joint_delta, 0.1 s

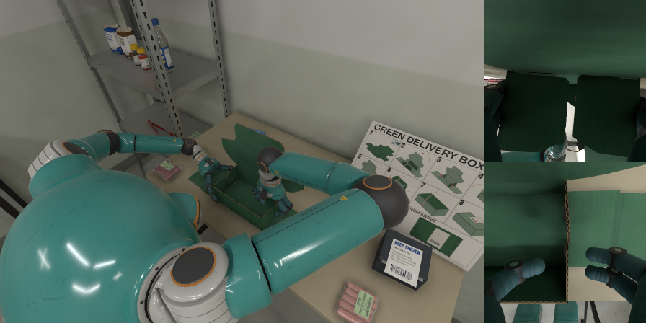R joints 95 52 -91 114 -97 70 -8, 409 -107 857, 4 1 -100, 1 -100 -1, 44, tips 0 -31 131, 12 30 131, -12 30 131. L joints 45 57 -55 89 -43 50 -4, 422 101 811, -4 -91 -41, 100 -4 -1, 126, tips 0 88 137, 12 -70 145, -12 -80 143. Torso joints 469. Base. Camera -14 -390 1573, 53 49 -70, 63 -78 -7

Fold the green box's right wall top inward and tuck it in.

R485600522537520466434502t500499500i500501500m500501500 L495495503494501500489500t500496502i500508502m500498499 B500500500
